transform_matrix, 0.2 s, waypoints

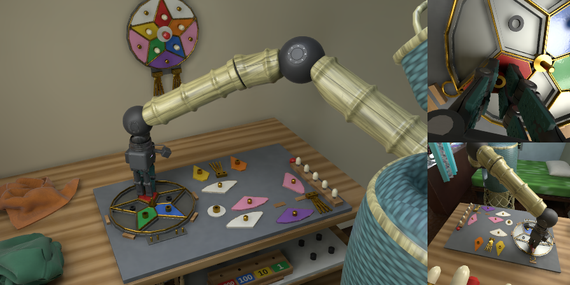R 840 194 830, -1 1 -100, -66 75 1, 13. Camera -221 667 1626, 72 -49 -49, -58 -81 -3
matrix: -0.751 -0.660 -0.007 0.840 -0.660 0.751 0.008 0.194 0.000 0.011 -1.000 0.830; gripper: 0.013

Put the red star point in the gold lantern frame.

matrix: -0.751 -0.660 -0.009 0.840 -0.660 0.751 0.007 0.194 0.002 0.011 -1.000 0.827; gripper: 0.027
